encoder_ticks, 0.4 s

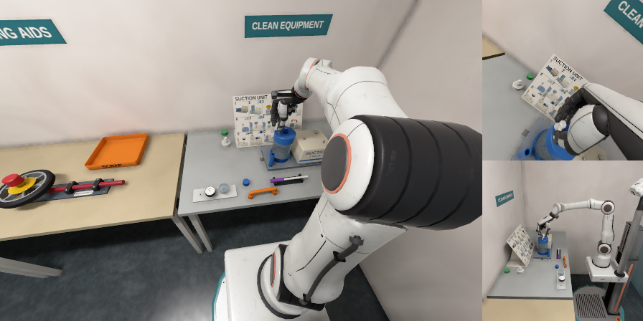R joints 18 1 102 5 51 -44, 620 -112 252, -1 1 -100, 100 5 -1, 20, tips 21 45 176, 33 83 178, 9 90 178, -15 61 79, -31 59 72. Torso joints 465. Base. Camera 20 145 691, 67 -9 -74, -14 -99 0
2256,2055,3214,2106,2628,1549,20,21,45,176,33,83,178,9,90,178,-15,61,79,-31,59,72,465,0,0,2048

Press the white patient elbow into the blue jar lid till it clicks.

2274,2078,3199,2121,2619,1525,5,22,55,174,33,79,177,9,82,176,-15,62,79,-30,59,72,465,0,0,2048
